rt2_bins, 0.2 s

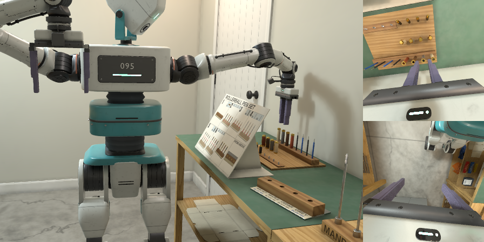R 350 -200 351, 0 0 -100, 0 100 0, 128. L -115 766 141, 0 0 -100, -100 -7 0, 30. Base. Camera 1437 -65 486, -96 20 -21, 20 98 3

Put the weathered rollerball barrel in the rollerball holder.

0 128 128 128 128 128 128 0 128 128 126 128 128 128 196 128 128 128
